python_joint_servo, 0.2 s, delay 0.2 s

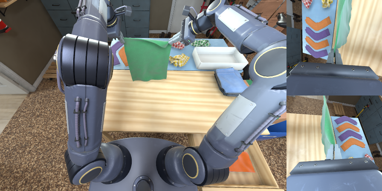R joints -7 29 -4 67 21 64 -97, 612 -129 1177, 34 60 -72, 93 -12 34, 3. L joints -48 44 -69 63 37 73 -102, 611 131 1180, 38 -20 -90, -93 -4 -38, 3. Torso joints 528. Base. Camera 43 2 1528, 54 2 -84, 3 -100 0
right.servo_j([-0.118, 0.503, -0.077, 1.165, 0.375, 1.113, -1.685])
right.gripper.move(0.003)
left.servo_j([-0.835, 0.768, -1.207, 1.094, 0.650, 1.279, -1.784])
left.gripper.move(0.003)
torso.move(0.528)
base.move(0.000, 0.000, 0.000)

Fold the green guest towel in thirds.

right.servo_j([-0.158, 0.522, -0.103, 1.169, 0.311, 1.063, -1.663])
right.gripper.move(0.000)
left.servo_j([-0.807, 0.781, -1.191, 1.066, 0.660, 1.268, -1.787])
left.gripper.move(0.004)
